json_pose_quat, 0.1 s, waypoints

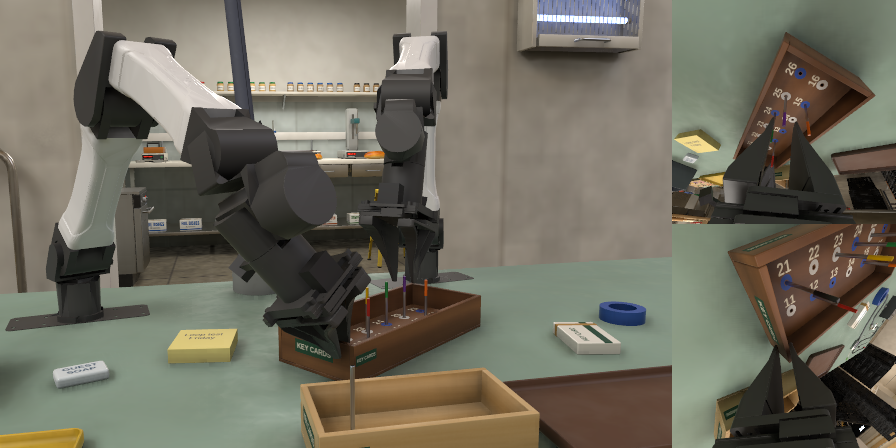R 447 -32 43, 7 63 -77, -36 74 57, 15. L 304 131 77, 18 -20 -96, 75 66 0, 26. Camera 1027 -263 262, -92 37 -14, 37 93 -1
{"right": {"position": [0.447, -0.032, 0.043], "rotation": [0.094, -0.161, 0.927, 0.325], "gripper": 0.015}, "left": {"position": [0.304, 0.131, 0.077], "rotation": [0.124, 0.408, 0.903, -0.054], "gripper": 0.026}}

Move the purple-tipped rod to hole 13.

{"right": {"rotation": [0.095, -0.161, 0.926, 0.329]}, "left": {"position": [0.302, 0.131, 0.061], "rotation": [0.121, 0.408, 0.903, -0.054]}}
